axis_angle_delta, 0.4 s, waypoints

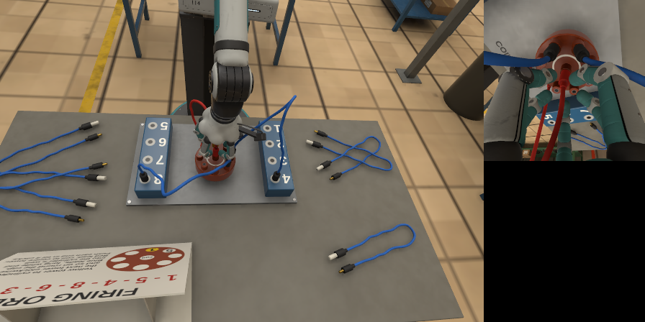R 630 53 945, -12 -9 -99, 34 -94 4, 39, tips 0 -29 147, 24 -9 143, 15 21 147, -15 21 147, -25 -8 147. Base. Camera 1055 63 1537, -54 9 -84, -2 99 12

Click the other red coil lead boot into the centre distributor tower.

position: 0.0 -0.6 3.3; rotation: 0.24 -0.77 -0.60 0.4; gripper: 3.7; thumb: 0.0 0.3 0.0; index: 1.0 0.0 0.5; middle: 0.0 0.0 0.0; ring: 0.0 0.0 -0.1; little: 0.0 0.0 -0.1
base: 0.0 0.0 0.0
